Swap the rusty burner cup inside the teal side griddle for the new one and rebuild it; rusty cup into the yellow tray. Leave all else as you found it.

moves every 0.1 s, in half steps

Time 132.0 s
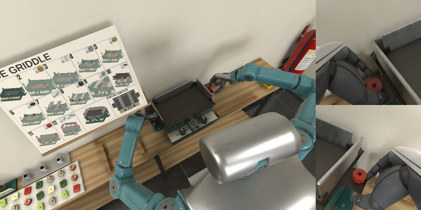C556 R558704406463591480454501589020t516522625i515572625m507543574e651663359 L465704367537591519545500411026t518484625i515429625m506457575e438701279

R472500560 L464498492t495492499i500499500
R464500542i500500499 L493502467t496490499
R473502501i500503500 L525502441t498491499
R478498481 L536498458t501499500
R470500482t504503500i500502501 L525500499t502502500
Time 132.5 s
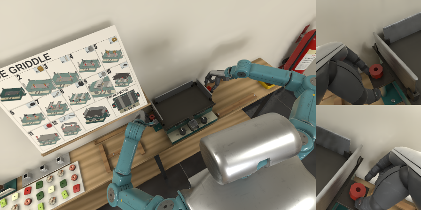C556 R551704411463591480454501589022t511519625i515570625m507543574e644663364 L466704359537591520546500411018t513474624i515426626m506457575e436703273

R462502492t506504500 L524502520t502503501
R467500493t507508499 L532502518i501504499
R499500467t505511499 L540502509i502507499
R528498440t503510499 L538502508t500501500i502510499
R536500458t500502500 L507498533i501511499
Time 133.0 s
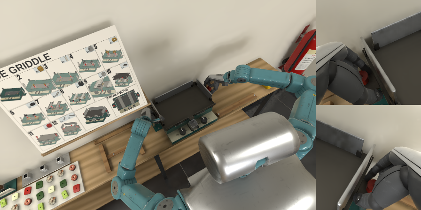C556 R550704402463591480454500589017t518525624i515572626m507543574e646663363 L474704363537591519546500411020t515478625i516428625m506457575e439703279

R525500499t498498500 L473498558i501509499
R523502521 L466502541i500501500
R532502518t498498500i499496499 L477500500i499497501e486492487
R540500507i499495499 L476498482i499496501
R533500507i499491498 L470500484t497495499
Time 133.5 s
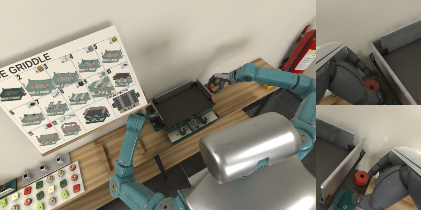C556 R557704405463591480454500589022t515523624i514577626m507543574e650662360 L467704368538591519545499411024t518483625i515429626m506457574e438701280

R499500534i501490498 L464500492t497494499
R470500561i501493499 L465500493t496492499
R464502542i500500501 L491500467t497490499
R475502501i500503501 L527500440t499491499
R480498481e491492507 L536498458t501499500
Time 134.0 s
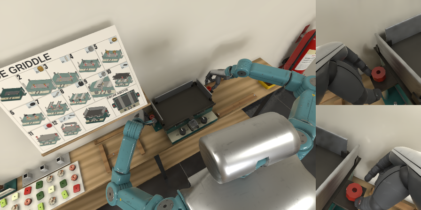C556 R552704412463591480454501589022t511520624i515571625m507543574e645663364 L466704359537591519546500411017t514474624i515427626m506457575e435702273

R470502482t504503500 L525502499t501502500
R462500492t506503500 L524504518t501503500
R466500491t508508500 L532502518i502504499
R497498468t506511500 L540502509i502507499
R529498442t503509499 L538502508i502510499
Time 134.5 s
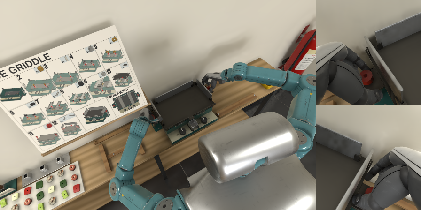C556 R547704406463591480454501589019t518523625i515572625m507543574e643663366 L472704363537591519546500411022t515477624i515423626m506457575e438702277

R536498460t499502500 L507500531i501511499
R526500497t497498500 L473500560i501509499
R522504519 L464500542i500501500
R530502518i499495500 L477498500i499497500
R538500508i499494499 L476498482
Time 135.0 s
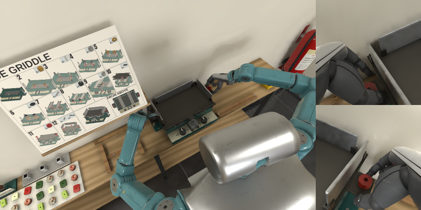C556 R554704405462591480454500589023t515523624i515578626m507543574e649662361 L468704369537591519545500411022t518481625i516431625m506457575e439701281

R535502505i500491499 L470500484
R511502516i501490499 L462498492t496495499
R488500531i501492499 L461498495t495492499
R484502525i500499500 L483500484t496490499
R495502512i500503500 L508502471t498491499
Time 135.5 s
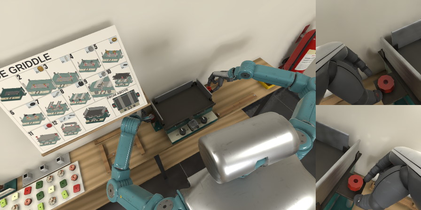C556 R555704410463591480454501589018t515523624i515568625m507543574e648663361 L462704365537591519546500411018t513476624i515429625m506457575e436700276

L516500475t501499500
R500498500 L507498490t502502500
R498500501
Lt501502500
R499498502 L501500496
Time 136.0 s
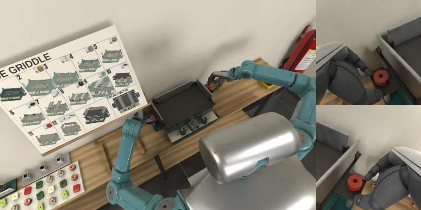C556 R556704410463591480454501589019t515523624i515571625m507543574e648663361 L464704363537591519546500411019t515477624i515429625m506457575e435701274

R490498517 L509500481
R481500528502502501500 L516500470
R481500514 L519500488
R483500490500500500500 L520500511
R478500481 L524500520
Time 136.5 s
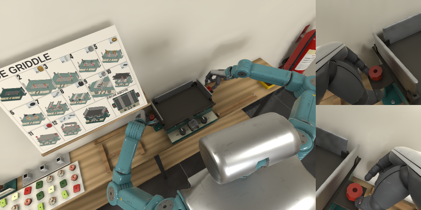C556 R552704412463591481455500589022t510520624i515571625m507543574e645663364 L467704361537591519546500411021t515478624i514425625m506457575e436702274

R470500484t504502500 L534500517501502498500
R464502490t508504500 L538500508i502506500
R464500490t509508500e481498514 L535502507i502509500
R494500466t508511499e510492493 L504502534i502510500
R527500440t504510499 L473500560i501509499
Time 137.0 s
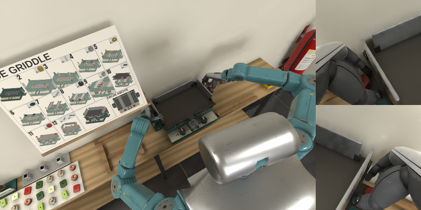C556 R547704405462591481455500589019t518523624i515571625m507543574e643663365 L471704367538591519546500411019t515478624i516430626m506457574e439703280

R535500461t500502500 L467498539i500501500
R525500499t497498500 L475498501i499498500
R524502518 L474502482i499497500
R532500518i499496500 L470500484t496498500
R538500510i499493499 L464498492t494495500
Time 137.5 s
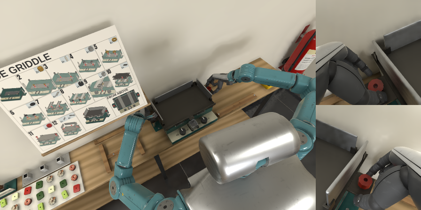C556 R555703405462591481454500589023t516523624i515578626m507543574e649662361 L465704367538590519546500411027t518485625i515429625m506457575e438701279

R533502507i499490499 L465500493t494492499
R502502535i500489499 L494500466t495490499
R472502560i500492499 L527500440t498491499e486506460
R465502539i500499500 L533502461t501499500
R475500501i500503500 L525502499
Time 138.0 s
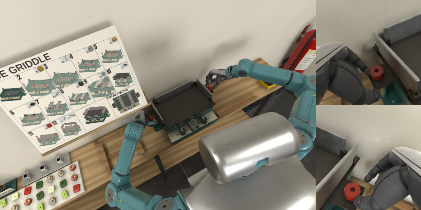C556 R553704413462591480454501589020t514521624i515568625m507543574e645663364 L466704359537591520546501411018t513475624i515428625m506457575e435702272

R476498482 L525500516t502503500
R470500482 L534500517
R464502490t506504501 L538502510t501501500i502506500
R466502491t508508500 L533502507i502509499
R494500466t506511500 L503500532i502510499
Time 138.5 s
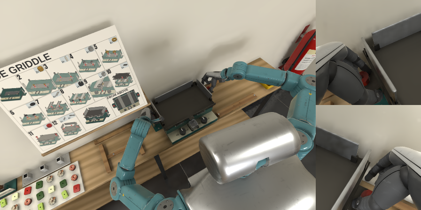C556 R546704410462591480454500589025t515516625i515571625m507543574e642663366 L473704363538591520546500411022t515478624i515424626m506457575e438702278

R527498440t504510499 L473500560i501509499
R535498461t500502500 L467498539i500502500
R525500499t498499500 L477500500i499498500
R524502518t497497500 L475500484
R532502518 L470500484
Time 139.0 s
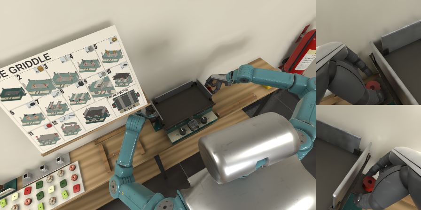C556 R551703404462590481454500589021t516523624i516577626m507543574e648663361 L467704368538590519545500411023t519482625i515430625m506457575e438701280

R539502512i499493500 L464498492t495495499
R533502507i500490499 L465498493t495492499
R501502533i501490499e487492512 L493500467t496490499
R472500560i501492499e459498537 L527502440t498491499
R465498539i501500500 L533502461t501498500
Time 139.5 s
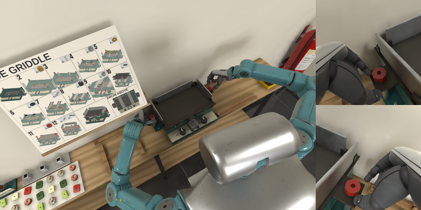C556 R553704413462590480454500589018t515522624i515568625m507543574e647662362 L465704359538590520546500411017t513475624i515429625m506457575e435702273

R475500501i500503500 L525500499t502502500
R479500483 L525498516
R470502484t505502500 L534500517
R464502490t507504500 L540502509i502506500
R466502489t509508500 L535502507i502509500
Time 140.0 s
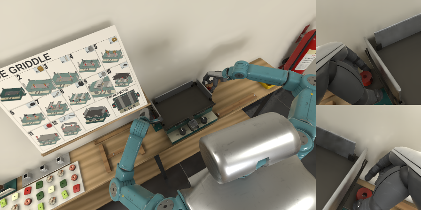C556 R547704410463591480454501589028t513514625i515571625m507543574e643663366 L472704362538591520546500411023t515478624i515423626m506457575e438703277

R494500464t508512500 L504500534i502510500
R527500440t504511499 L472500560i501509499
R535500463t500503500 L467500539i500502500
R525500499t497498500 L477500500i499498500
R524500518 L474500482
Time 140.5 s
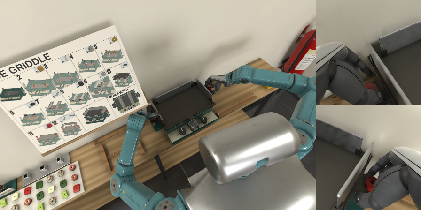C556 R551704403462590481454500589020t517524624i516576626m507543574e648663362 L468704369538590519545500411022t519480625i516430625m506457575e439701281

R532500518i499496500 L470500484t496498500
R538500510i499493500 L464498492t494495500
R535502505t499499500i499490499 L463498496t494492499i500499500
R511502516i500489499 L483500484t496490499
R488502531 L508502471t498491499
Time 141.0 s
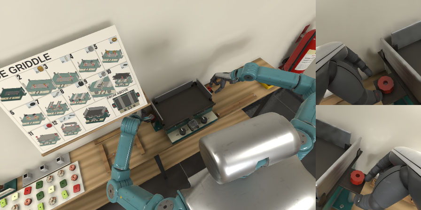C556 R557704407462591481455500589018t515522624i515569625m507543574e651662359 L462704365538590520546500411019t513477624i515429625m506457575e436701276

R486500525i501500500 L514502475t501499500
R495500510i500503500 L505500490t502502500
hold
Ri500502500
R499500504 L503500497
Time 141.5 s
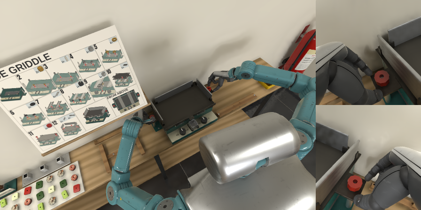C556 R556704410462591481455500589020t515522624i515571625m507543574e649663361 L463704363538591520546500411020t515478624i515428625m506457575e435701274

R491500519 L512500482
R482500530 L519500472498500501500
R479500514 L519500488
R481500491e491494507 L520500511
R478500481 L524500518i500503500
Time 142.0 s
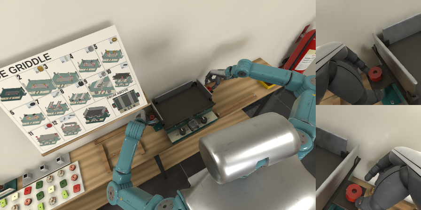C556 R552704412463591481455500589022t510520624i515571625m507543574e645663364 L467704361537591519546500411022t515478624i514424626m506457575e436702274

R470500484t505502500 L532500516
R463502488t508504500 L538502508i502508499
R464500490t510508500 L533502507i502510499
R492498465t509512499 L504500534i502511498
R525498441t505511499 L473500560i501509499
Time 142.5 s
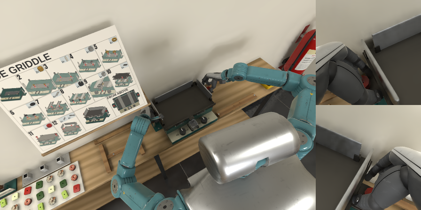C556 R546704407462591481454500589020t518522624i515571625m507543574e643663365 L472704365538591519546499411019t515478624i516430625m506457574e439702280

R535500461t500503500 L467498539i500501500
R527502499t497498500 L475498501i499497501
R524502518 L475500484
R530502518t497497500 L470500484
R538502510i499494499 L464500492t495496499i500499500
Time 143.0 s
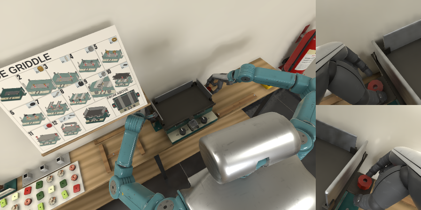C556 R553704405462590481454500589023t516523624i516578626m507543574e649662361 L466704368538591519546499411025t519484625i515430626m506457575e438701279

R533502507i499491499 L464500492t495492499
R502500535i500490499 L494500466t495490499e483500470
R470500561 L525500443t498491499
R465500539i501500500 L533502461t501498500
R475500501i500503500 L525500499t502501500
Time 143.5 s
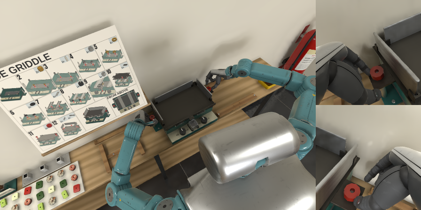C556 R553704413463591480454501589020t514520624i515568625m507543574e645663364 L466704360537591519546500411018t513475624i515427626m506457575e435701273

R479498483t501502500e491494507 L525500516t502503501
R470500482t504502500e488494510 L534500517t501502500
R463502488t507504501 L538502510i501507499
R464502490t509508500 L533502507i501510499
R494500466t508512500 L504500534i501511499
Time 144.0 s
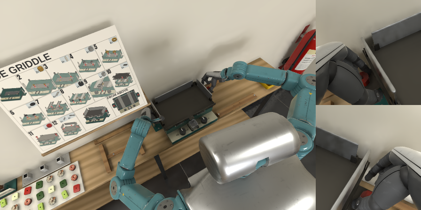C556 R546704410463591480454500589026t515516625i515571625m507543574e642663366 L473704363537591519546500411022t515478624i515425626m506457575e438702278

R527500440t505511499 L473500560i501509499
R535500461t500503500 L467498539i500501500
R525500499t497498500 L475500501i500497500
R524500518 L475500484
R532500518i499496500 L470500484
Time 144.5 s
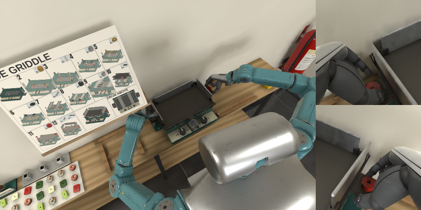C556 R553704405462591481454500589022t516523624i515578626m507543574e648662361 L466704368538591519546499411025t519483625i516429625m506457575e438700280

R536502510i499493500 L464500492t494496500
R531502508i500491499 L467500493t494492499
R502502535i501490499 L493500467t495490499
R472500560 L527500440t498491499
R465500537i500501500 L533500461t501498500
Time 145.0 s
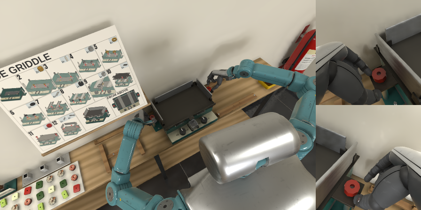C556 R553704413462590480454500589018t515522624i515568625m507543574e647663363 L466704360537591519546500411018t513475624i515428625m506457575e435701273

R475500499 L525500499t502501500
R477500484 L526500518t502502500
R470502484t505502500e486494510 L534500517t501502500
R463502488t508503500i500501500 L540502509i502506500
R463500488t511507500 L538502508i502509500
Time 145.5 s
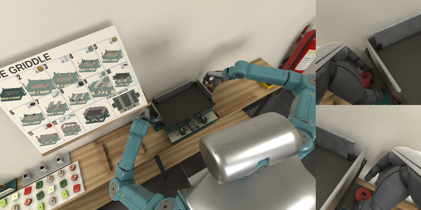C556 R548704410463591480454501589029t509513624i515571625m507543574e643662365 L473704363537591519546500411022t515477624i515423626m506457575e438702278

R490500463t511512500 L504502534i501511499
R523500441t507512499 L470500561i500508499
R535500463t500503500 L467498539i499500500
R527498501t497499500 L477498500
R524500518t497497500 L475502484i500497500
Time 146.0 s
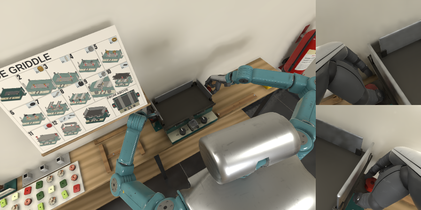C556 R551704403462590480454500589019t517524624i516574626m507543574e648662362 L468704369538591519545499411021t519480625i515430625m506457575e439700281

R533500520t498498500i499497500 L470502484i500498500
R541500513i498495499 L464500490t493497499
R543502511i498491499 L461498495t490494499
R513500517i499490499 L483498484t493490499
R488500531i500494499 L506500471t496490499
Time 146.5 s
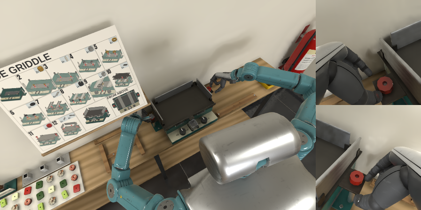C556 R557704408462591481454500589019t516522624i514570625m507543574e651662359 L462704365538591519546500411020t513477624i515429625m506457575e436700276

R484500525i501500500 L512502476t501498500
L505500490t503501500
Ri500503500
Ri500502500
R502500501t500497500i500504500 L498498499t501504500i500497500
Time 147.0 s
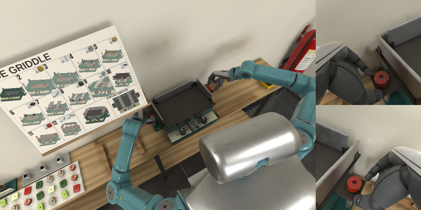C556 R556704410462591481455500589020t516522624i515571625m507543574e648662361 L463704363538591519546499411019t515477624i515429625m506457575e435701274

R514492506t499491500i500509500 L488492493t500510500i500491500
R528484511t500486500i500513500 L475482486t500514500i500486500
R541476505502500499500t500483500i500516500 L471476471t500517500i500484500e476480474
R550474494501500498500 L475474455499500502500t500512500
R558474471503500495500 L488478435497500505500
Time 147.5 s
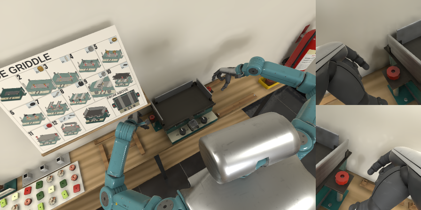C556 R565699410463591482455500589047t515504624i515590625m507543574e653661357 L458699355536591518546500411047t515496624i515410625m506457575e431698269

R561480451504500493500 L502482420496500507500
R559484444504500493500 L508484419496502507500
R552486448502498493500 L509486429496502507500
R539490462500498494500 L507490446497500505500
R526494476501500496500 L504494462497500503500
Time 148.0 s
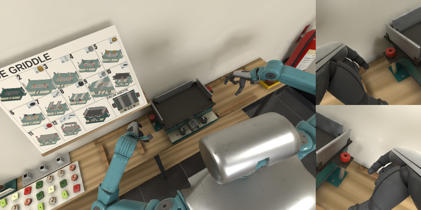C556 R578695399469594484454499589049t515502624i515590625m507543574e664658343 L459695338531594516545501411049t515497624i515409625m506457575e426694257

R513498486 L501496481
R505498494 L500498494
R500500500
hold
hold
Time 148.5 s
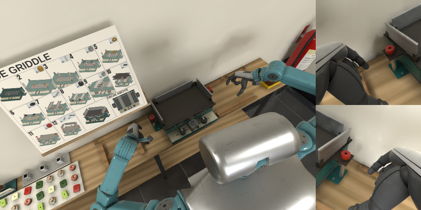C556 R580695397469594485454500589049t515502624i515590625m507543574e666658341 L460695335531594515545500411049t515497624i515409625m506457575e426694255

hold
hold
hold
hold
hold
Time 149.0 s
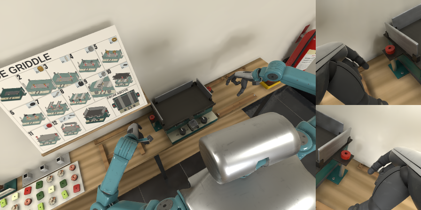C556 R580695397469594485454500589049t515502624i515590625m507543574e665658341 L460695335531594515545500411049t515497624i515409625m506457575e426694255

done
